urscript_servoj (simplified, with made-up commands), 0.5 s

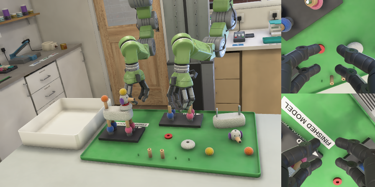R joints -5 -31 65 79 120 148 -10, 412 -170 131, 0 0 -100, -71 71 0, 22, tips 19 -19 146, 18 19 147, -18 19 146, -18 -19 146. L joints -19 -11 53 72 52 -132 -57, 495 45 138, 13 -10 -99, 57 82 -1, 24, tips 18 20 147, 18 -20 147, -18 -20 146, -18 20 146. Torso joints 836. Base. Camera 1462 265 647, -85 -34 -40, -31 94 -15
right: servoj([-0.0843, -0.5491, 1.1347, 1.3806, 2.0968, 2.5748, -0.1763])
right: rq_move(211)
right: set_thumb([0.019, -0.019, 0.146])
right: set_index([0.018, 0.019, 0.147])
right: set_middle([-0.018, 0.019, 0.146])
right: set_ring([-0.018, -0.019, 0.146])
left: servoj([-0.3238, -0.1943, 0.9262, 1.2551, 0.9009, -2.3110, -0.9864])
left: rq_move(206)
left: set_thumb([0.018, 0.020, 0.147])
left: set_index([0.018, -0.020, 0.147])
left: set_middle([-0.018, -0.020, 0.146])
left: set_ring([-0.018, 0.020, 0.146])
set_torso([0.836])
set_base([0.000, 0.000, 0.0000])

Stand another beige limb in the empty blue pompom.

right: servoj([-0.0850, -0.5513, 1.1360, 1.3817, 2.0960, 2.5762, -0.1764])
left: servoj([-0.3106, 0.3102, 0.6109, 0.8807, 0.7049, -2.0001, -1.1352])
left: set_thumb([0.018, 0.021, 0.147])
left: set_index([0.018, -0.021, 0.147])
set_base([0.000, 0.000, -0.0001])
